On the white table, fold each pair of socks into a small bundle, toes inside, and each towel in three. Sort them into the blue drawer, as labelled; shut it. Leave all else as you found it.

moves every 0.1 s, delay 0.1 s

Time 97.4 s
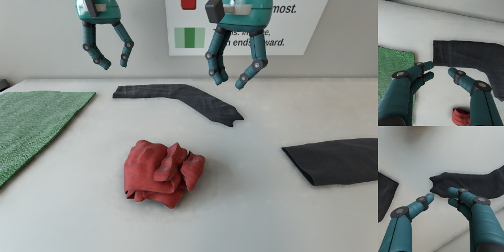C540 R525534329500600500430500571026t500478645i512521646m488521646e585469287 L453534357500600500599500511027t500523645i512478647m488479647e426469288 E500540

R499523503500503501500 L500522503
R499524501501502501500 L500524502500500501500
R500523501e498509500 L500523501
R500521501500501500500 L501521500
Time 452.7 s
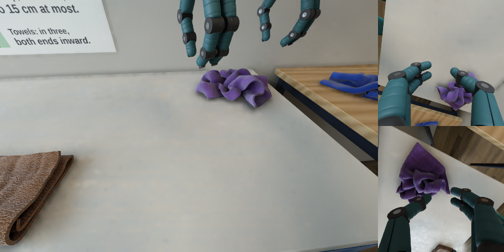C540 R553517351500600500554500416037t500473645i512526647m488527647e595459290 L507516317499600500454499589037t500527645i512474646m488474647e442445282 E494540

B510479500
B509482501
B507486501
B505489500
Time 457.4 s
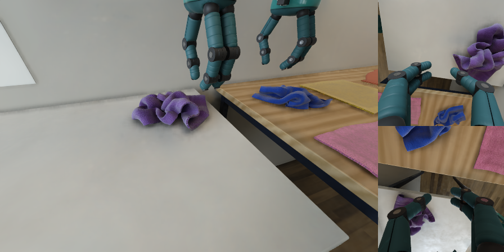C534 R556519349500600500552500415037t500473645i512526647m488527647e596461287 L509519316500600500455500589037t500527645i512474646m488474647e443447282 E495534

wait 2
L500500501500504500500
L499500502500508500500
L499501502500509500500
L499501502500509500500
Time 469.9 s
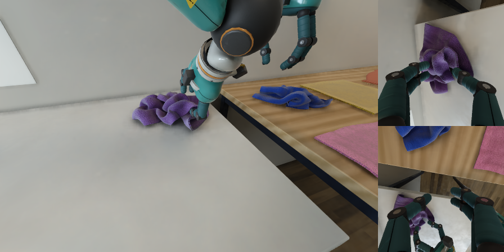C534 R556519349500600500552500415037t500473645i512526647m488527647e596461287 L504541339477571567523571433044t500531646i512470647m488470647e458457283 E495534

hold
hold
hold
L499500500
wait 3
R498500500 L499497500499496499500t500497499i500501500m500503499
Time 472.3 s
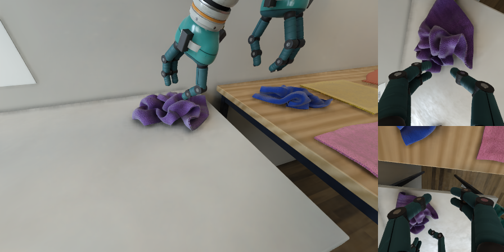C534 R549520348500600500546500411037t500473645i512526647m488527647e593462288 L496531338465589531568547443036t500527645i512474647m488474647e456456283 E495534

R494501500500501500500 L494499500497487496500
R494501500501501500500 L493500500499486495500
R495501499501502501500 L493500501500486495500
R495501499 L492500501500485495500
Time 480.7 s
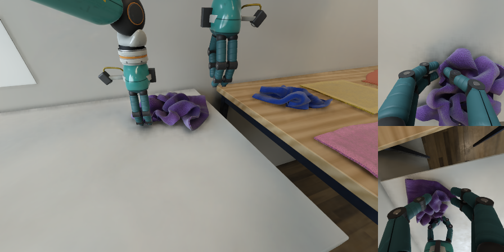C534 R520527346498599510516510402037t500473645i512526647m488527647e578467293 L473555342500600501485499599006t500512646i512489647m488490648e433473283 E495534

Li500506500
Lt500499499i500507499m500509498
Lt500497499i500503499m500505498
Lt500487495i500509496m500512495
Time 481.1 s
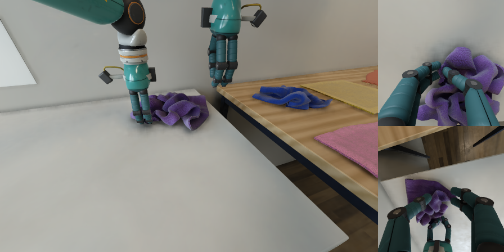C534 R520527346498599510516510402037t500473645i512526647m488527647e578467293 L473555342500600501485499599002t500512646i512493647m488493649e433473283 E495534

L499503500t500478490i500515493m500518491
Lt500472485i500520490m500523488
L500503500i500519490
hold
L500503499
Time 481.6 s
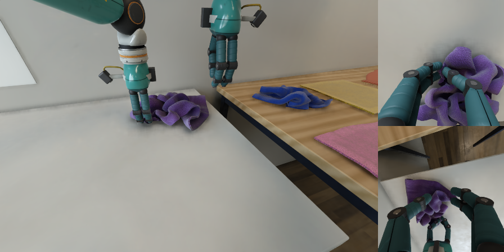C534 R520527346498599510516510402037t500473645i512526647m488527647e578466293 L473554343500600501485499599000t500510646i512495646m488494648e433473283 E495534

hold
hold
L497499498
L495494497
L493491497
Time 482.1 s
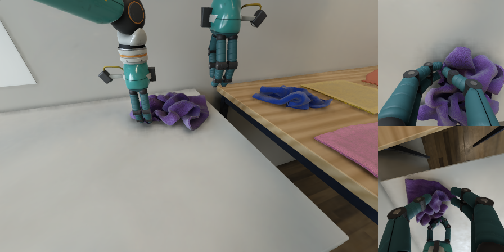C534 R520527346498599510516510402037t500473645i512526647m488527647e578466293 L472554342500600500485500599000t500510646i512495646m488494648e431472282 E495534

L492490497
L491491496499500500500
R500501500 L490493495499499500500
L488494494499498500500
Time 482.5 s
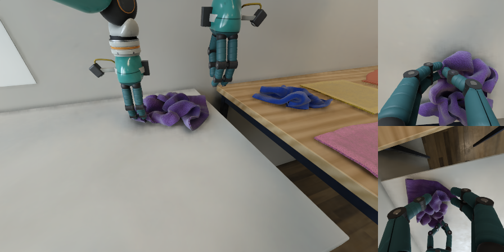C534 R520527346498599510516510402037t500473645i512526647m488527647e578466293 L468550341500600500485500599000t500510646i512495646m488494648e426469282 E495534

L485495493500498500500
L484495492500498500500
L483495492500497500500
L483496492500497500500
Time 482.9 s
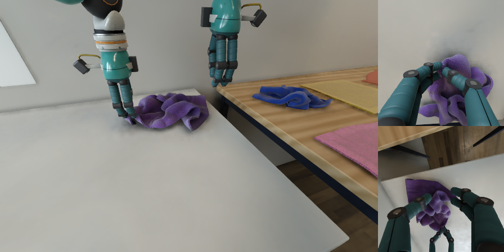C534 R520527346498599510516510402037t500473645i512526647m488527647e578466293 L462547337500600500481500598000t500510646i512495646m488494648e419466279 E495534

L483497491499498500500
L483498491499498500500
L483498492500498500500
L485499493500498500500
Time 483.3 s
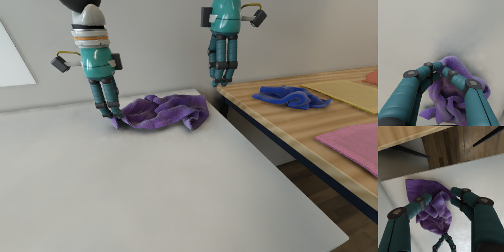C534 R520527346498599510516510402037t500473645i512526647m488527647e578466293 L454546333500600500477500597000t500510646i512495646m488494648e411463276 E495534

L486500493500498500500
L487500493499498500500
L489500494
L494500496500499500500
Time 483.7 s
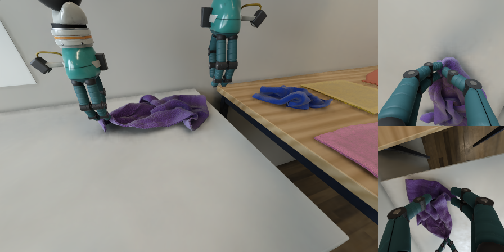C534 R520527346498599510516510402037t500473645i512526647m488527647e578466293 L448545331500600499475501597000t500510646i512495646m488494648e406462274 E495534

hold
L500500500
hold
hold
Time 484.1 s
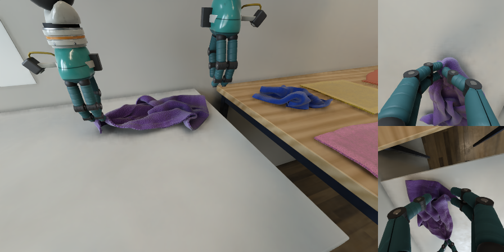C534 R520527346498599510516510402037t500473645i512526647m488527647e578466293 L448545330500600500474500597000t500510646i512495646m488494648e405462273 E495534

L496500498
L492500495
L490500493
L490500492500499500500
L489500492
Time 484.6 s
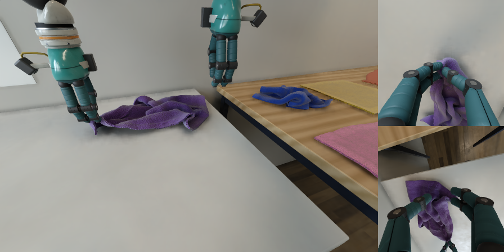C534 R520527346498599510516510402037t500473645i512526647m488527647e578466293 L444545328500600500474500597000t500510646i512495646m488494648e402461271 E495534

L487500491500499500500
L486500490
L484500489500499500500
L483500488
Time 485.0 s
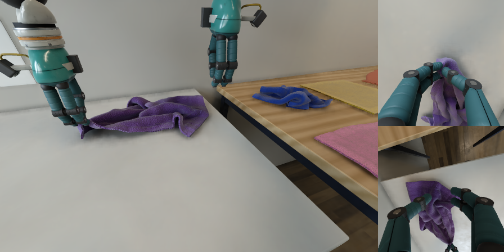C534 R520527346498599510516510402037t500473645i512526647m488527647e578466293 L438545323500600500473500596000t500510646i512495646m488494648e396460267 E495534

L483500487500499500500
L483501487499498500500
L482501487
L482500487500499500500
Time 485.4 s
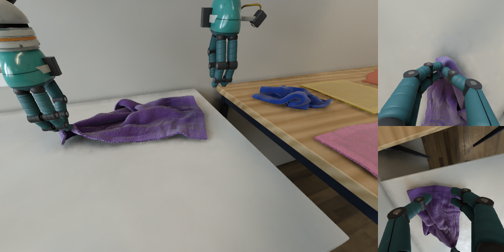C534 R520527346498599510516510402037t500473645i512526647m488527647e578467293 L431545318500600499471501596000t500510646i512495646m488494648e390459261 E495534

L482499488
L483500489500499500500
L484500489
L486500489500499501500e492494490
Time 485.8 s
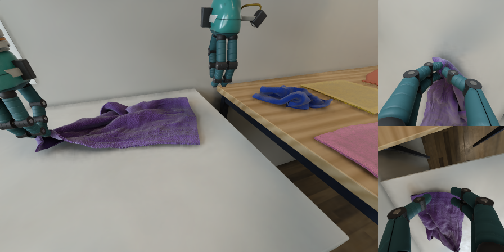C534 R520527346498599510516510402037t500473645i512526647m488527647e578467293 L424545313500600500470500595000t500510646i512495646m488494648e384458255 E495534

L487500490
L489499492500499500500
L489500493
L490500493
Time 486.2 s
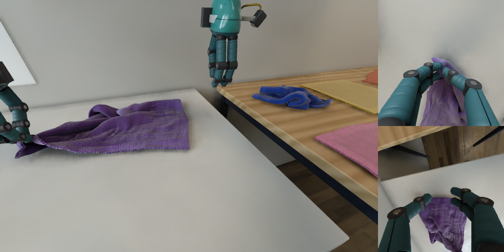C534 R520527346498599510516510402037t500473645i512526647m488527647e578466293 L418545309500600500469500595000t500510646i512495646m488494648e381456251 E495534

L491500493500499500500
hold
hold
L500500500
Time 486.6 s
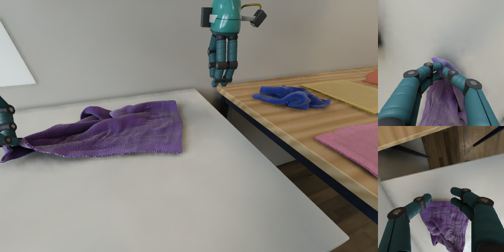C534 R520527346498599510516510402037t500473645i512526647m488527647e578466293 L415545307500600500468500595000t500510646i512495646m488494648e380455249 E495534

hold
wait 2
E512500
E532500
E547500
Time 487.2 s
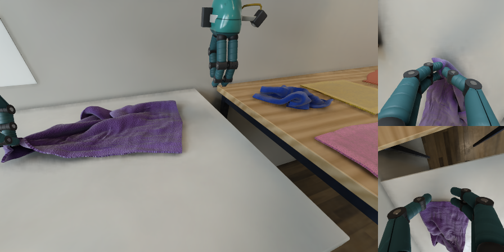C534 R523527346498599510513510401037t500473645i512526647m488527647e579466291 L417545309500600500470500595000t500510646i512495646m488494648e380455252 E497534

E544500
hold
hold
hold
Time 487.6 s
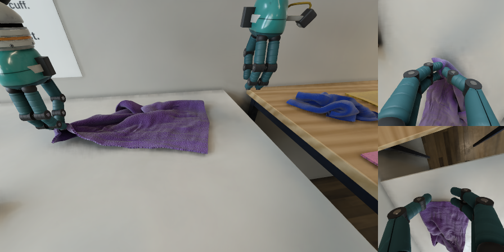C534 R542527341500599510497510401037t500473645i512526647m488527647e588466278 L432545322500600500486500599000t500510646i512495646m488494648e385455272 E506534

hold
hold
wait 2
R494501496500501500500
R488502491
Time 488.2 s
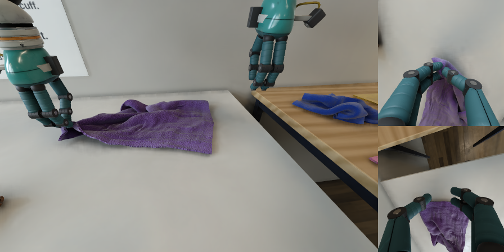C534 R542527341500599510496510401037t500473645i512526647m488527647e589466277 L432545323500600500487500599000t500510646i512495646m488494648e386455273 E507534

R485502489499502500500
R485503489
R483504488499501500500
R482506486498502500500
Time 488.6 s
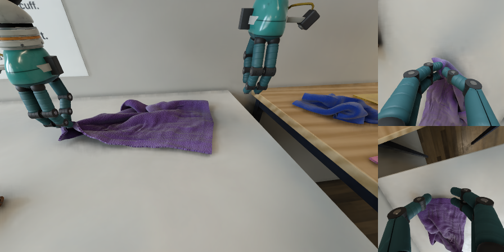C534 R536528336500600509494509401037t500473645i512526647m488527647e587467277 L432545323500600500487500599000t500510646i512495646m488494648e386455273 E507534

R481507486498502500500
R480509485498502500500
R478511485498502500500
R478512484498502500500
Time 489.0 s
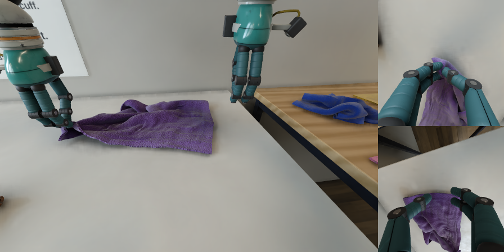C534 R527532329501600506490506401037t500473645i512526647m488527647e583470279 L432545323500600500487500599000t500510646i512495646m488494648e386455273 E507534

R478513484498502500500e489504503
R479514485498503500500
R479514486
R480515487498502501500
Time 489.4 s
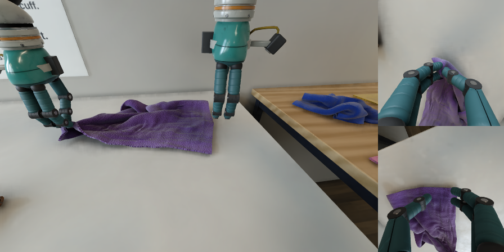C534 R517539322501600504487504401037t500473645i512526647m488527647e578472280 L432545323500600500487500599000t500510646i512495646m488494648e386455273 E507534

R481515487498502501500
R482516488499502500500
R484516489499502500500
R486516491
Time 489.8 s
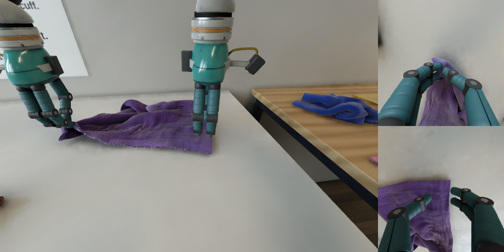C534 R510545317501600502484502401037t500473645i512526647m488527647e573477281 L432545323500600500487500599000t500510646i512495646m488494648e386455273 E507534

R491517494499501500500
R495517497
R498516499
R499514500
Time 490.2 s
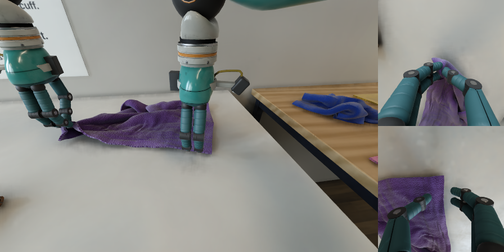C534 R506553315501600500483500401037t500473645i512526647m488527647e570481280 L432545323500600500487500599000t500510646i512495646m488494648e386455272 E507534

R500509500500500501500
hold
hold
hold
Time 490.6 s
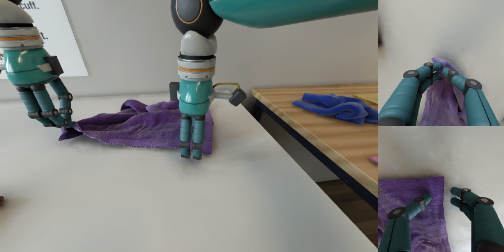C534 R506555315500600500483500401037t500473645i512526647m488527647e570483280 L432545323500600500487500599000t500510646i512495646m488494648e386455273 E507534

R500501500
R500502500
R500502500
R500502500
R500503500
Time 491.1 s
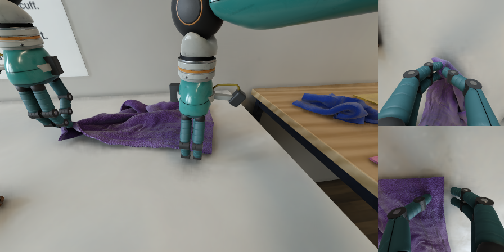C534 R506556315500600500483500401037t500473645i512526647m488527647e570483280 L432545323500600500487500599000t500510646i512495646m488494648e386455272 E507534

R500503500
R500503500
hold
R500503499
hold
Rt500500501
hold
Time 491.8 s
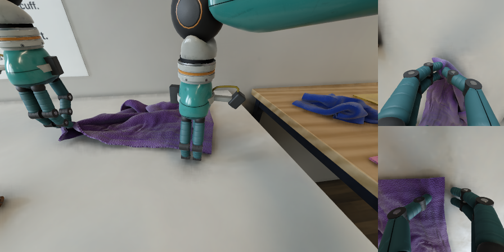C534 R506556315500600501483501401036t500473645i512526647m488527647e570483280 L432545323500600500487500599000t500510646i512495646m488494648e386455273 E507534

hold
R501503500t500504501i500495500m500495500
R501503501t500505500
R501502502t500505500i500495500m500494500
R501502502t500505500i500495500m500494500
R501502503t500505500i500495500m500494500
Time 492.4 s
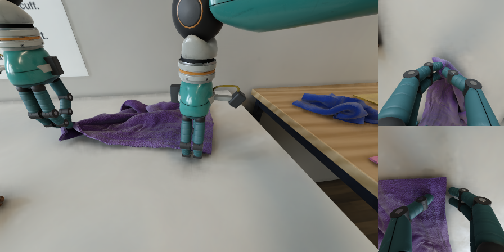C534 R506556316500600501483501401027t500477645i512522647m488521647e570483280 L432545323500600500487500599000t500510646i512495646m488494648e386455273 E507534

R500502503t500505500i500495500m500494500
R500502503t500505500i500495500m500494500
R501502502t500504500i500495500m500494500
R501502502t500504500i500495500m500494500
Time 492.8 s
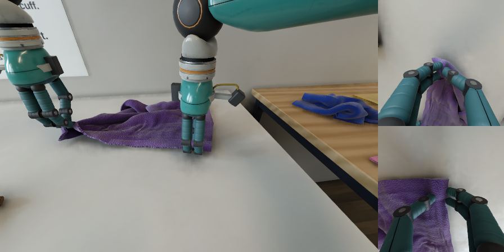C534 R507556317500600501483501401015t500483645i512516647m488515647e569483280 L432545323500600500487500599000t500510646i512495646m488494648e386455273 E507534

R500503503t500504501i500495500m500494500
R500502503t500504501i500495500m500493500
R501502503t500504501i500494500m500493499
Rt500505500i500494500m500492499
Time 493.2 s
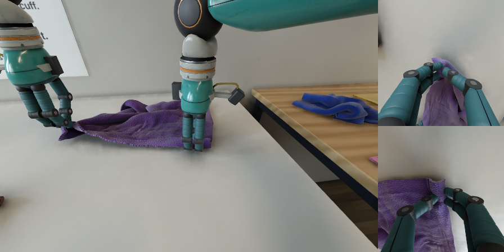C534 R507556319500600501483501401006t500488646i512511647m488511648e569483280 L432545323500600500487500599000t500510646i512495646m488494648e386455273 E507534

Rt500505500i500494499m500493498
Rt500500499i500493499m500496498
R500503500i500492499
Rt500500499
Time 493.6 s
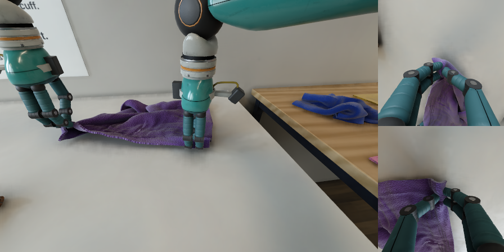C534 R507556319500600501483500401002t500489645i512507648m488509648e569483280 L432545323500600500487500599000t500510646i512495646m488494648e386455273 E507534

Ri500497499m500497499
Rt500510496i500492495m500491496
Rt500519491i500485491m500484492
Rt500524487i500480489m500479490
Rm500480490
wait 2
R501495500501499499500 L500499501501502500500
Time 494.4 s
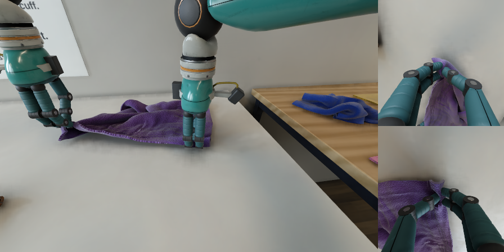C534 R507556319500600501483501401000t500490644i512506647m488507647e569483280 L432545323500600500487500599000t500510646i512495646m488494648e386455273 E507534

R502488500503498499500 L500497502503505500500
R502484500505498499500 L501495502505506500500
R502484500505497500500 L501495501505505500500
R502484500505497500500 L501495502505506500500
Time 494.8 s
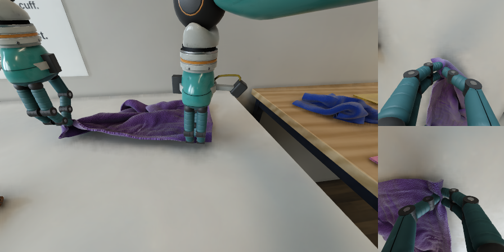C534 R507551319501600506486506401000t500490644i512506647m488507647e571480280 L433544324500600505494495600000t500510646i512495646m488494648e384454271 E507534

R502483500505497499500 L501494503505507500500
R503481501505497499500 L502492503506507500500
R503481500505497499500 L502491503506507500500
R505480500505499499500 L503490504506506500500
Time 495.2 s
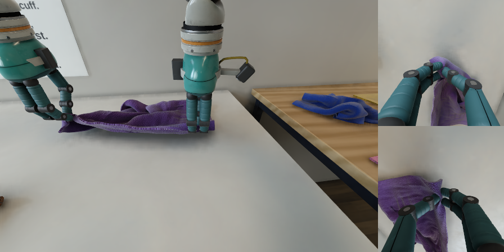C534 R509543320501599514491514401000t500490644i512506647m488507647e575475280 L433541325501599514504486599000t500510646i512495646m488494648e383453269 E507534

R505480500505501499500 L503489506505505500500
R506478501504502499500 L505486507504504499500
R507478501504503499500 L506483508504503499500
R508477500504503499500 L508480509504503499500
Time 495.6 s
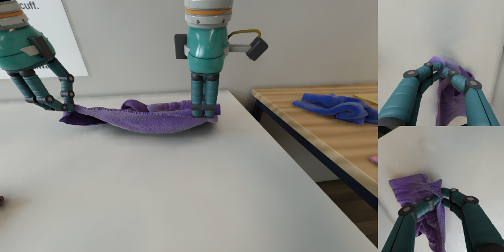C534 R511534320503598521489521403000t500490644i512506647m488507647e578469280 L435535328503598521511479597000t500510646i512495646m488495648e382451267 E507534

R509477500504503499500 L510477511504504500500
R510476501504504499500 L511475512504504500500
R511476501504504499500 L513474512505504499500e505489502
R511475502505504499500e509482497 L514473512505504499500
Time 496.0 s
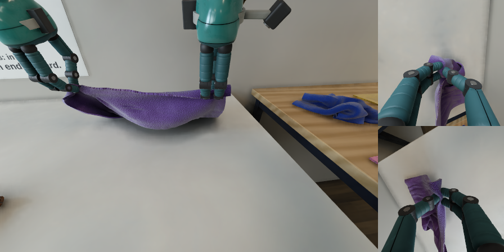C534 R516522320506596527484528405000t500490644i512505647m488507647e582463279 L440523333505596528517472594000t500510646i512495646m488495648e383447268 E507534

R511476501505504499500e509482496 L514472512505504499500
R512476501504504499500 L514471513504504499500
R511476501504504499500 L514472512504504499500
R510477501504504499500 L514475511504504499500
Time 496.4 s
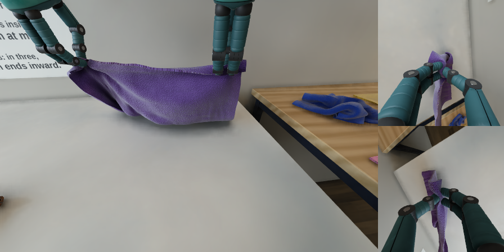C534 R520511321509594534479535409000t500490644i512505647m488507647e586456277 L446511339508594534522465591000t500510646i512495646m488495648e386443269 E507534

R510477501503504499500 L513476509504504499500
R510477500502504499500 L512477508503503500500
R509478499502504499500 L512478508502503500500
R509480499502503500500 L512480508501504499500
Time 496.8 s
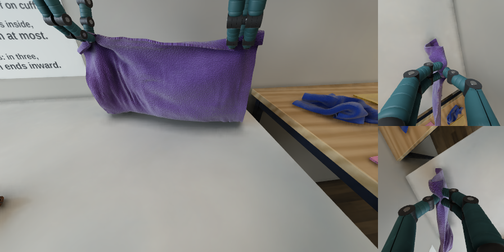C534 R524502321511592536474538411000t500490644i512505647m488507647e588450276 L451502342510592537526461589000t500510646i512495646m488495648e389441271 E507534

R508481499501503500500 L511481507501504499500
R508482499501503499500 L510482506501503500500
R508483498501503499500 L510482506501503500500
R507484498501503500500 L509484505
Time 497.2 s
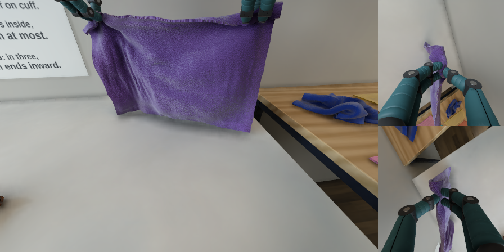C534 R528494321514592538471540413000t500490644i512505647m488507647e590446274 L456493345513592538530460587000t500510646i512495646m488495647e392439273 E507534

R507485498501503500500 L509485505501502500500
R506486498501503499500 L509486505501503499500
R506487498 L508487504501503499500
R506487498500502500500 L507487504501502500500
